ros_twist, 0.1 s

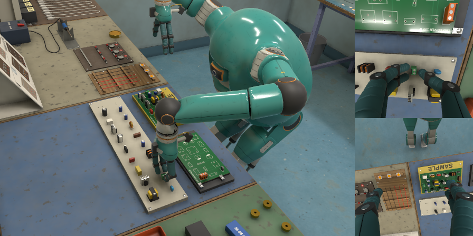R 362 -86 207, 0 0 -100, 0 100 0, 126, tips 0 -75 146, 12 74 147, -12 74 147. L 520 394 33, 1 -4 -100, -10 99 -4, 18, tips 0 18 146, 12 -17 147, -12 -17 147. Base. Camera 802 1104 834, -32 -72 -61, -93 37 5

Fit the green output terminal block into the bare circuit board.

right_twist: {linear: {x: 0.000, y: 0.000, z: 0.000}, angular: {x: 0.00, y: 0.00, z: 0.00}}
right_gripper: {position: 0.126}
right_thumb: {thumb_x: 0.000, thumb_y: 0.000, thumb_z: 0.000}
right_index: {index_x: 0.000, index_y: 0.000, index_z: 0.000}
right_middle: {middle_x: 0.000, middle_y: 0.000, middle_z: 0.000}
left_twist: {linear: {x: 0.000, y: 0.001, z: -0.015}, angular: {x: 0.00, y: 0.00, z: 0.00}}
left_gripper: {position: 0.007}
left_thumb: {thumb_x: 0.000, thumb_y: 0.000, thumb_z: 0.000}
left_index: {index_x: 0.000, index_y: 0.009, index_z: 0.000}
left_middle: {middle_x: 0.000, middle_y: 0.000, middle_z: 0.000}
cmd_vel: {linear: {x: 0.000, y: 0.000}, angular: {z: 0.00}}
